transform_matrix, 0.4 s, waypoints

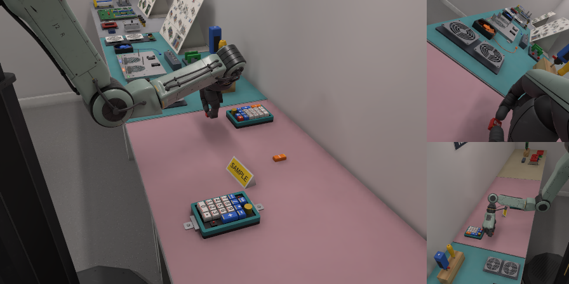R 377 407 42, -1 2 -100, -45 89 2, 3, tips 22 39 129, 24 70 131, 8 52 80, -13 49 71. Base. Camera 533 -621 603, -12 83 -54, 99 14 0
matrix: -0.895 -0.445 -0.006 0.377 -0.445 0.895 0.025 0.407 -0.006 0.025 -1.000 0.042; gripper: 0.003; thumb: 0.022 0.039 0.129; index: 0.024 0.070 0.131; middle: 0.008 0.052 0.080; ring: -0.013 0.049 0.071
base: 0.000 0.000 0.000

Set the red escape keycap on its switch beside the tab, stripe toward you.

matrix: -1.000 0.010 0.001 0.416 0.010 1.000 -0.019 0.296 -0.002 -0.019 -1.000 0.053; gripper: 0.000; thumb: 0.023 0.046 0.126; index: 0.025 0.065 0.128; middle: 0.008 0.052 0.077; ring: -0.013 0.051 0.068
